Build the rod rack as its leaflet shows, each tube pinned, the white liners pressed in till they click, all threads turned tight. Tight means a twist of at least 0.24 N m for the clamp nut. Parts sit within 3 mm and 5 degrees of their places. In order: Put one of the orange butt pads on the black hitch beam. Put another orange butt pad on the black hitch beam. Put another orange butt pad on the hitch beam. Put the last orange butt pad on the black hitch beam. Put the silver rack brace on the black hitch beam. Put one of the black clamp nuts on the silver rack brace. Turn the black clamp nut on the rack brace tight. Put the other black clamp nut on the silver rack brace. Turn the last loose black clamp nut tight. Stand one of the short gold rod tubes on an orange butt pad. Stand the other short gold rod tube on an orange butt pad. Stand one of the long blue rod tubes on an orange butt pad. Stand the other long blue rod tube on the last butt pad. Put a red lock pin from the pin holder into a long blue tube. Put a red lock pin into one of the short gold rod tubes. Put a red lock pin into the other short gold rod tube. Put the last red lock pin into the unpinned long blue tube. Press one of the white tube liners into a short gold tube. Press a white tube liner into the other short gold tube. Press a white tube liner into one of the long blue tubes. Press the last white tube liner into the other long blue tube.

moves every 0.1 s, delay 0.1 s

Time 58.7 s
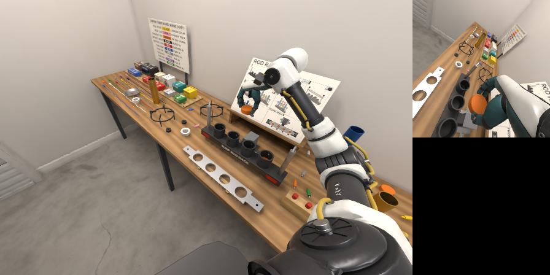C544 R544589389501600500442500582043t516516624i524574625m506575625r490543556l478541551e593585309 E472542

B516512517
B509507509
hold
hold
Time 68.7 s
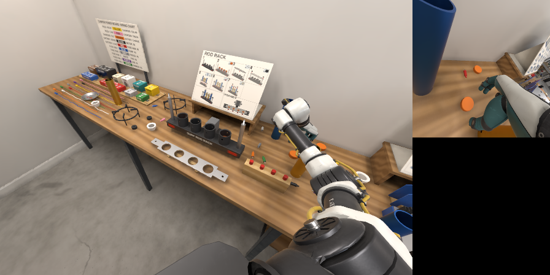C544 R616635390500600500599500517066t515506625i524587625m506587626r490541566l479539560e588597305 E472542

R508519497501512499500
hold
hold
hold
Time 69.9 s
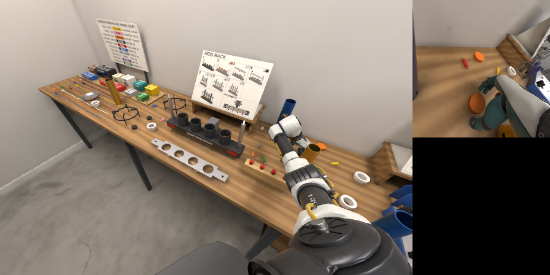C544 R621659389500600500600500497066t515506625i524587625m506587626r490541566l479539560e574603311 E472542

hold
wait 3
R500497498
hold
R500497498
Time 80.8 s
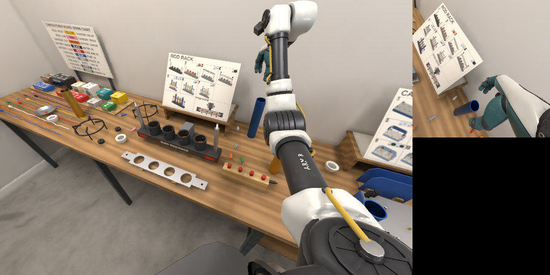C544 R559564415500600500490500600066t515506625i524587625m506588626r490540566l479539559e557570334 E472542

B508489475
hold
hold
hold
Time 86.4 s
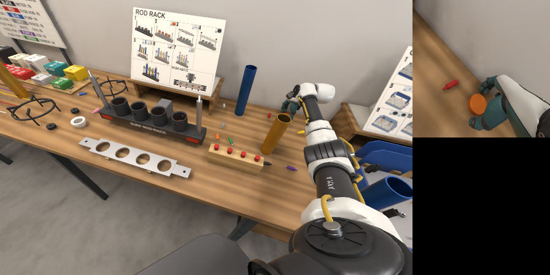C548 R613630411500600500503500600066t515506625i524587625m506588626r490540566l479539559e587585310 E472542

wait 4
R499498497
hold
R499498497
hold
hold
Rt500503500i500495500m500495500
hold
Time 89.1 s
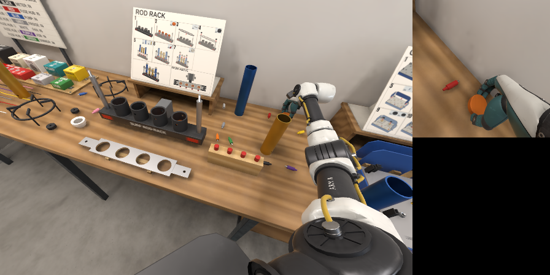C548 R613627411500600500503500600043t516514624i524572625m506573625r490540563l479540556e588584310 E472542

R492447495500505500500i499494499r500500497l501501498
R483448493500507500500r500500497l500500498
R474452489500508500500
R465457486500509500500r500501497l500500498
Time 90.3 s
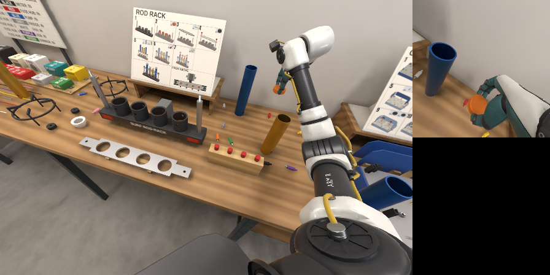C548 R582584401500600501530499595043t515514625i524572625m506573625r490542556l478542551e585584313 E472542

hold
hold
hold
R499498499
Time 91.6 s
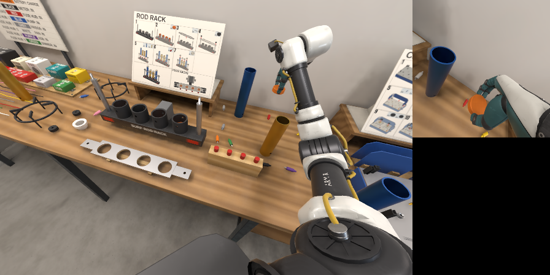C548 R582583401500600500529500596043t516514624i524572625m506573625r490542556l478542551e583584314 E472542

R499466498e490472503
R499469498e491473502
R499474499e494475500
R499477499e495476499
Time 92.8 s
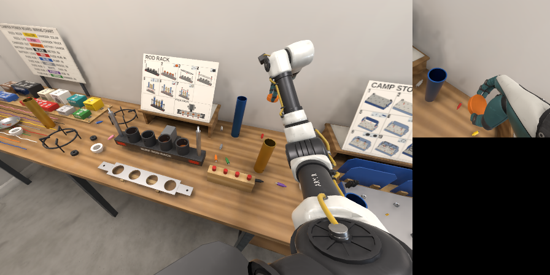C544 R577587411500600501529499596043t516514624i524572625m506573625r490542556l478542551e573587322 E472542

R500496498
B500501501
B499506509
B496515522
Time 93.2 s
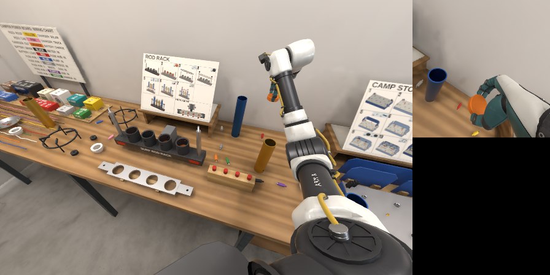C544 R577587410500600500529500596043t516514624i524572625m506573625r490542556l478542551e573586322 E472542

B493526538
B490536551
R495495496 B487545563
B485550572
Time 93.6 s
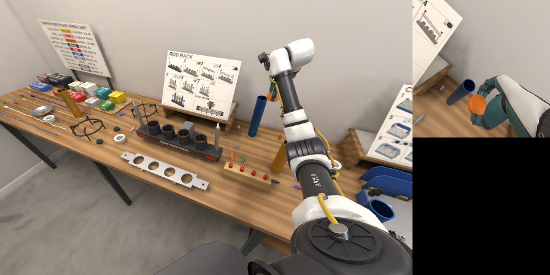C544 R575587410500600500529500596043t516514624i524572625m506573625r490542556l478542551e571586321 E472542

B484552576
B484553577
B484551574
B486547568
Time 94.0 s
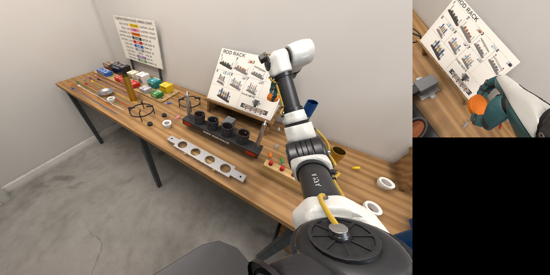C544 R577586410500600500529500596043t516514624i524572625m506573625r490542556l478542551e578586322 E472542

B488541560
B491533548
B494523534
B497513518
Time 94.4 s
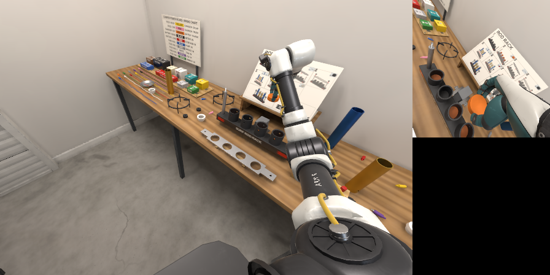C544 R578586411500600500529500596043t516514624i524572625m506573625r490542556l478542551e576586323 E472542

hold
hold
hold
hold
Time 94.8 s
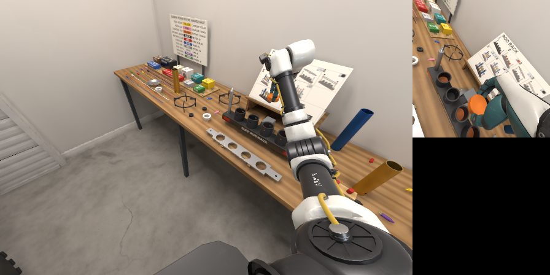C544 R577587411500600500529500596043t516514624i524572625m506573625r490542556l478542551e573586323 E472542

hold
hold
hold
hold
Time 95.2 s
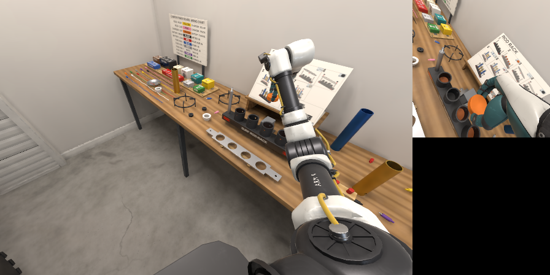C544 R577586410500600501529499596043t516514624i524572625m506573625r490542556l478542551e573586323 E472542

hold
hold
R498501500500501500500
R492516509500505500500
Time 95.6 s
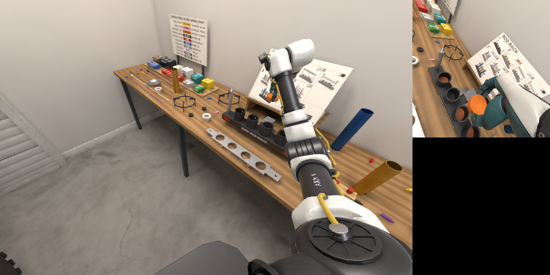C544 R577587410500600500529500596043t516514624i524572625m506573625r490542556l478542551e572586322 E472542

R485535520500509500500
R481547527500511500500
R481550528500512499500
R483551525500513499500
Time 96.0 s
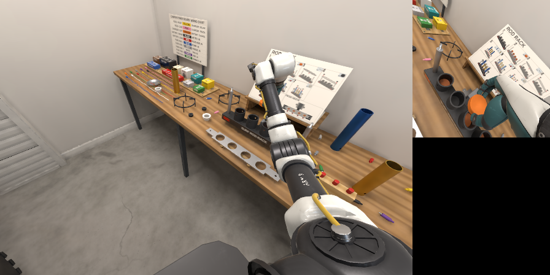C544 R572598417499600500538500592043t516514624i524572625m506573625r490542556l478542551e563590325 E472542

R485549520501512499500
R491532511501508500500
R496513504
hold
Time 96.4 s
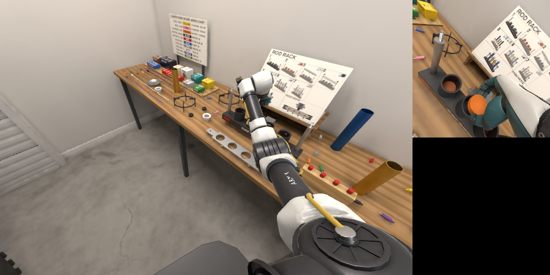C544 R567617425500600499551501586043t516514624i524572625m506573625r490542556l478542551e550592327 E472542

hold
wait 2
R500498498
R501498498
hold
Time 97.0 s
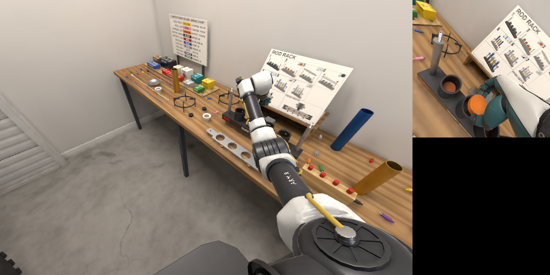C544 R567617426500600500552500586043t516514624i524572625m506573625r490542556l478542551e550592327 E472542

hold
hold
R500508500
R500519501
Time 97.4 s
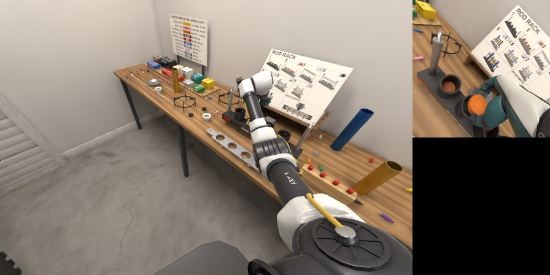C544 R567617426500600500552500586043t516514624i524572625m506573625r490542556l478542551e550592327 E472542

R500522501
R500515500
R500506499
hold
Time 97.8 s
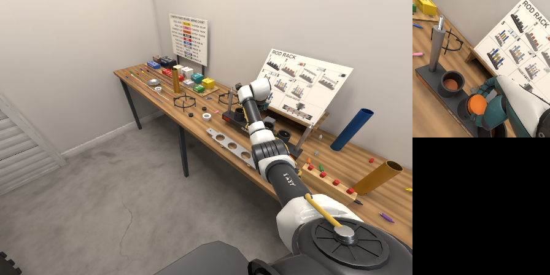C544 R568624427500600500552500586043t516514624i524572625m506573625r490542556l478542551e550593326 E472542

hold
hold
Rt500506500i500497500m500497500
Rt500501500i500499500m500499500
Rt500498500i500502500m500502500
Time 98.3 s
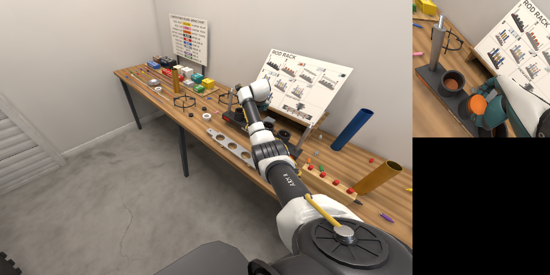C544 R568625427500600500552500586044t516514624i524572626m506573626r490542556l478542551e550593326 E472542

Rt500496500i500504500m500504500
Rt500491500i500514500m500513500r500499502l500499502
Rt500480499i500525499m500524499r501497503l500498504
Rt500486500i499520500m500520500r500499506l500499503
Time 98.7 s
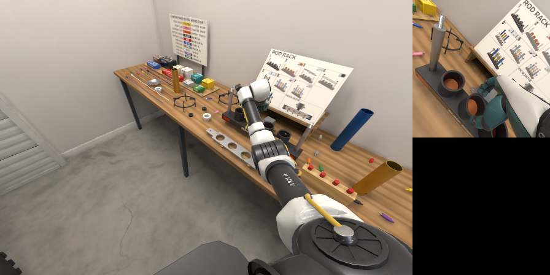C544 R568625427500600500552500586059t515507625i524581626m506581626r490542557l478541552e550593326 E472542

Rr500499504l501499505
Rm500503500r500500503
Rr500500502l501499504
Rt500501500r500500502l500500502
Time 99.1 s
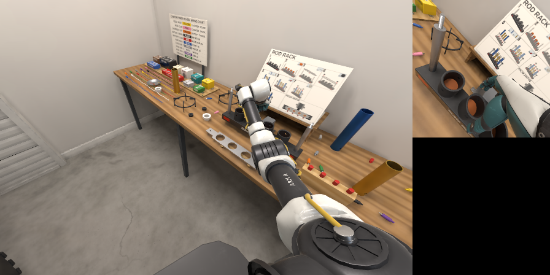C544 R568625427500600500552500586087t515495624i523597626m506598626r490540562l479540557e550593326 E472542

Rr500500502
R499490498r500500502l500500501
R499476498r500500502
R492467490500501500500
R481469477500504499500
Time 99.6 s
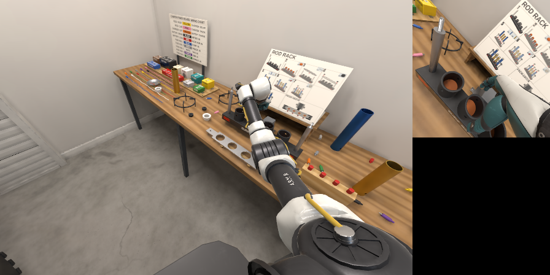C544 R567622427500600500552500586086t515496624i523597626m506598626r490540565l478539559e550592327 E472542

R470482463500506499500
R465495455500507500500
R467509451500507500500
R471521450499508500500
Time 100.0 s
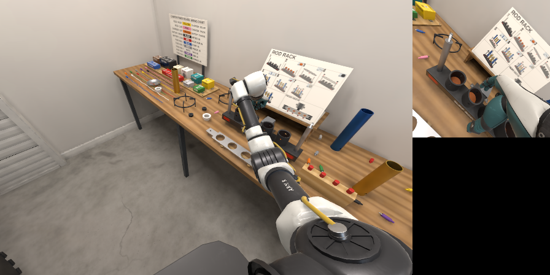C544 R560614418501600501556499583086t515496624i523597626m506598626r490540566l478539560e550601322 E472542

R477531453499508500500
R481538456499508501500
R486545463499508501500
R490551470499508500500
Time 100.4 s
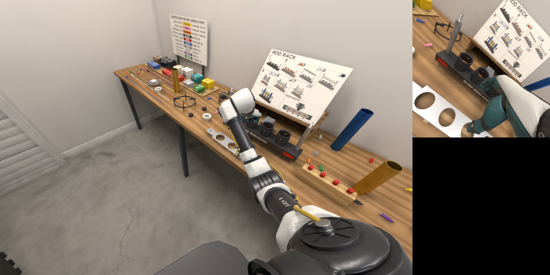C544 R549625398501600501565499576086t515496624i523597626m506598626r490540566l478539560e550615310 E472542

R494543480499507500500
R497525490
R499506497
hold
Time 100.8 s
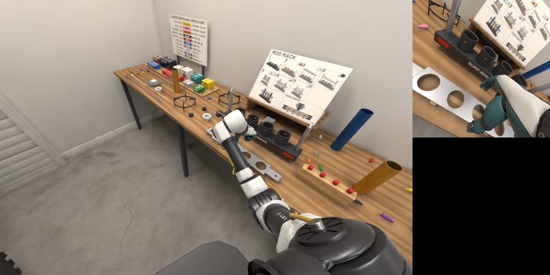C544 R546641390500600500572500569086t515496624i523597626m506598626r490540566l478539560e549623300 E472542

hold
R499517500
R499536501
R499543500
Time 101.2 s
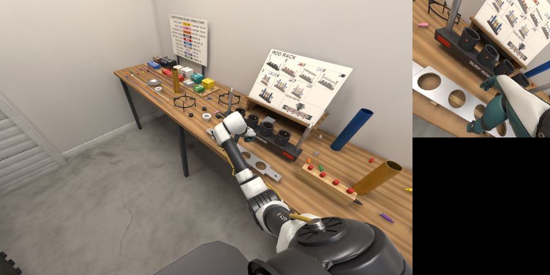C544 R546645390500600500572500569086t515496624i523597626m506598626r490540566l478539560e548623300 E472542

R500531499
R499515499
R499506498
hold
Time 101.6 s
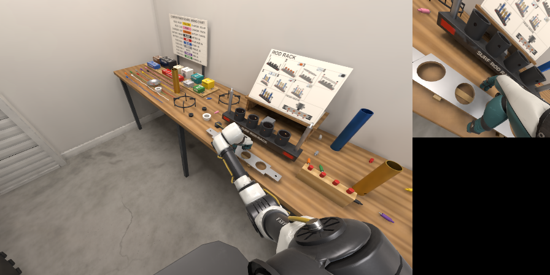C544 R546657390500600500572500569086t515496624i523597626m506598626r490540566l478539560e547625296 E472542

hold
Rt500505500i500496500m500495500
hold
hold
Rt499504500i500497500m500495500
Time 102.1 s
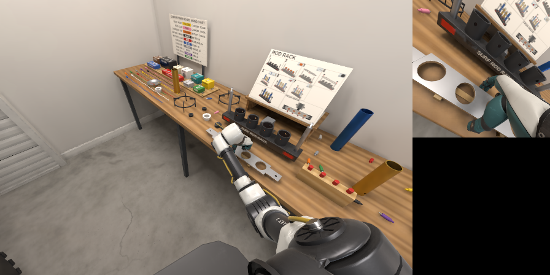C544 R546657390500600500572500569079t516500625i523594626m506594625r490540566l478539560e547626296 E472542

Rt499504500i500496500m500495500
Rt499504500m500495500
Rt500504500i500496500m500500499
Rt500504500i500501500m500501500
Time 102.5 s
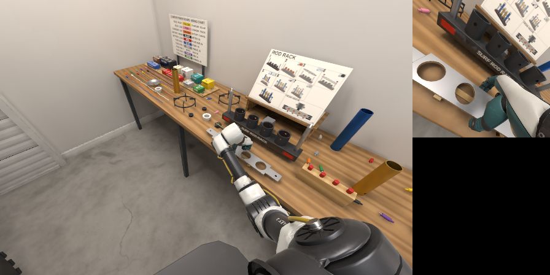C544 R546657390500600500572500569071t515504625i523591626m506590626r490540566l478539560e547626296 E472542

Rt500504500
Rt500499500i500501500m500499500
Rt501510500i500494500m500494500r500500499l500500499
Rt501521498i500488500m500488499r500500497l501500497
Rt502529496i499485500m500485498
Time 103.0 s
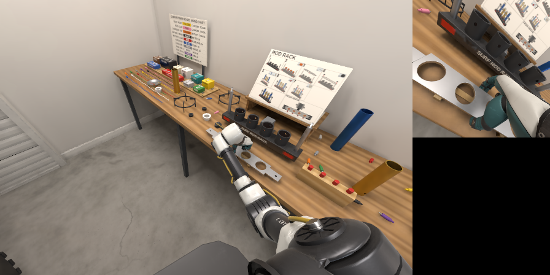C544 R546657390500600500572500569067t515508625i523590626m506590625r490540565l478539559e547626296 E472542

Rr500500497
R500489499t502530495i499484499m499484497r500500497l501500498
R500474499l501500498
R500458500r500500497l500500498
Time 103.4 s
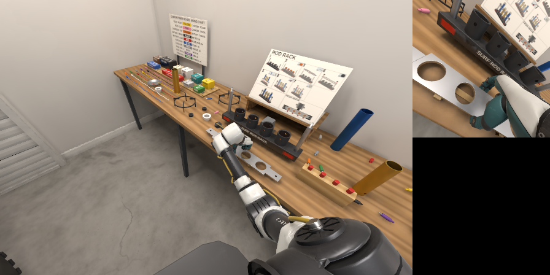C544 R546657390500600499572500569064t515509625i523589626m506589625r490540562l479539556e547625296 E472542

R501447501r500500497l500500498
R503444503
R507441506t501530495m500485498r500501498l500501498
R509443508
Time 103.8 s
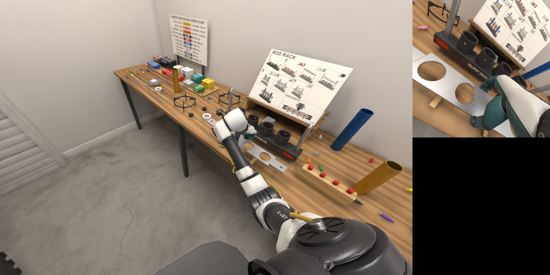C544 R547637391500600500572500569064t515509625i523588625m506588625r490540559l479539554e549622301 E472542

R513443511
R515445513r500501499l500501499
R517445515
R518446517
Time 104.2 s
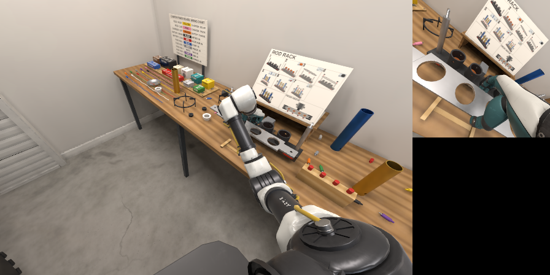C544 R552617396500600500572500569064t515509625i523588625m506588625r490541557l478541552e550613311 E472542

R520448518r499501499l500501499
R522450520
R524452521501500500500
R526456524
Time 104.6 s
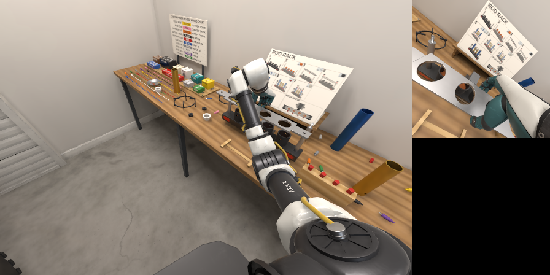C544 R560598404500600499572501569064t515509625i523588625m506588625r490542556l478542551e551600322 E472542

R530461527
R530479527
R527507523
R518522515
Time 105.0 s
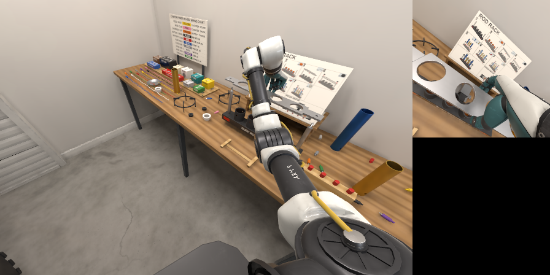C544 R572587414500600499572501569064t515509625i523588625m506588625r490542556l478542551e550584330 E472542

R509517507
hold
hold
hold
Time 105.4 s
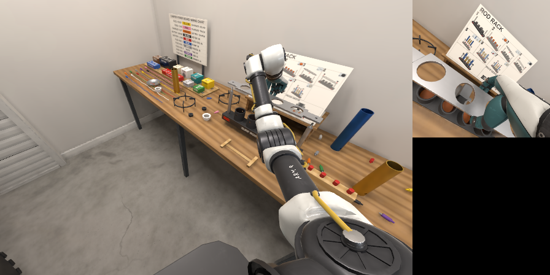C544 R575594418500600500572500569064t515509625i523588625m506588625r490542556l478542551e552584330 E472542

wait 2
Rr500497501
hold
Rr500497502
Rr500498502
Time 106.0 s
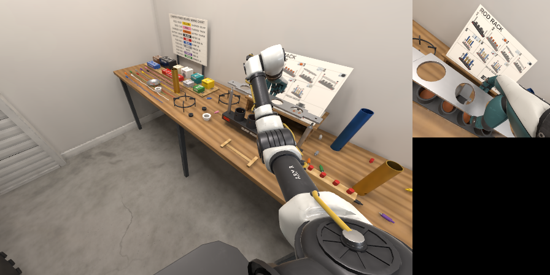C544 R575594418500600500572500569064t515509625i523588625m506588625r490539557l478542551e552585330 E472542

hold
hold
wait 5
R499496497
hold
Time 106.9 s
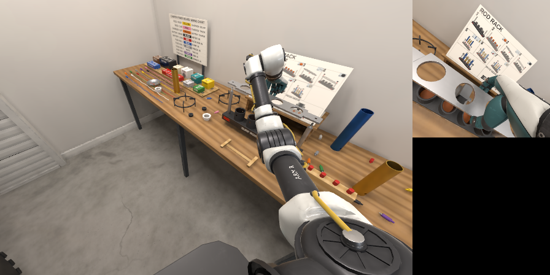C544 R575594418500600500572500569064t515509625i523588625m506588625r490538559l478542551e552585330 E472542

hold
R500496498
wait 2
R499497498
R499500498
R499502498499500500500
R499503499
